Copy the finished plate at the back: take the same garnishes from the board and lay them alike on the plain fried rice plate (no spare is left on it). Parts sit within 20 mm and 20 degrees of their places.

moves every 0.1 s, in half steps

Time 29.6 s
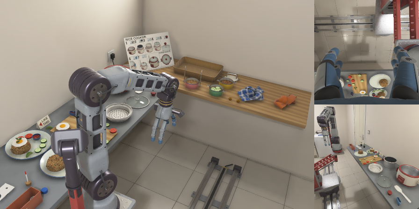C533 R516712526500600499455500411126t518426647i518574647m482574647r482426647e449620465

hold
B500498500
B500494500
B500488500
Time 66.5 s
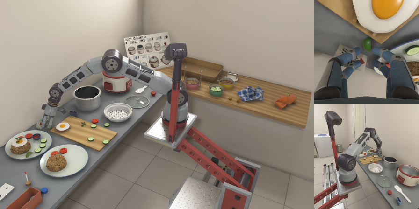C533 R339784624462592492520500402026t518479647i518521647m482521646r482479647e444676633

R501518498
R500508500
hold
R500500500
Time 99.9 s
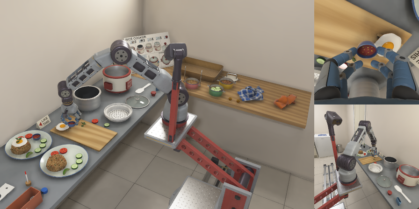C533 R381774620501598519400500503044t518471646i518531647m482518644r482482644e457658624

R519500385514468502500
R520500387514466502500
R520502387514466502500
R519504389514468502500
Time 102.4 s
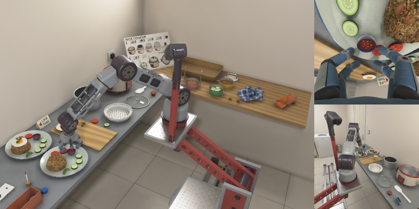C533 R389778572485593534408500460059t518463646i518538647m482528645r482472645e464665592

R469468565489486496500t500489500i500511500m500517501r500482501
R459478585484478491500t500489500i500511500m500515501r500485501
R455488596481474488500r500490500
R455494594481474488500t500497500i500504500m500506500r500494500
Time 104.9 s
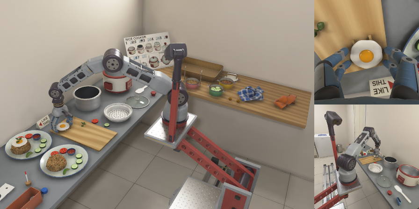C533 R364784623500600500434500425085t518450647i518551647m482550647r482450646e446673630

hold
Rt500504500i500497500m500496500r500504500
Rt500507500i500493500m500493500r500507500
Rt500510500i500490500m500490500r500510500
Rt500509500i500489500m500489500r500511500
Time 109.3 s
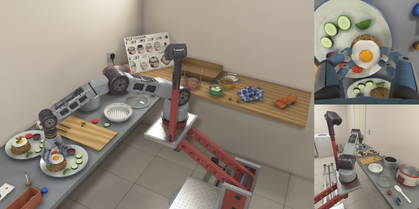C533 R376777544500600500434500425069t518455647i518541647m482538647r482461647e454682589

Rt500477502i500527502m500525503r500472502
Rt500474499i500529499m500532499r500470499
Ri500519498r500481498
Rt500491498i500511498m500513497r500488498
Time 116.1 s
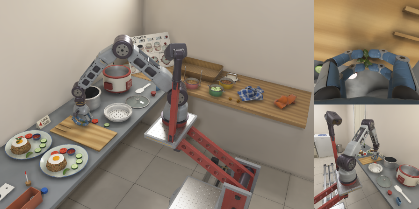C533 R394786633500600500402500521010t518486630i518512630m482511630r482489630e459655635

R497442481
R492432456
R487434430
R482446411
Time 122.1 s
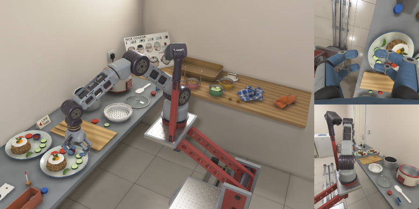C533 R412751527500600500402500521034t518475630i518525630m482525631r482475631e479655586

hold
hold
hold
hold
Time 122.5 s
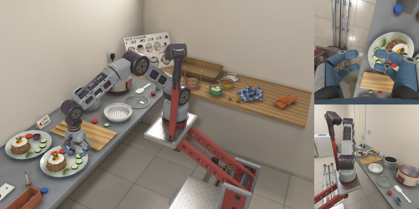C533 R412751527500600500402500521034t518475630i518525630m482525631r482475631e479655586

done
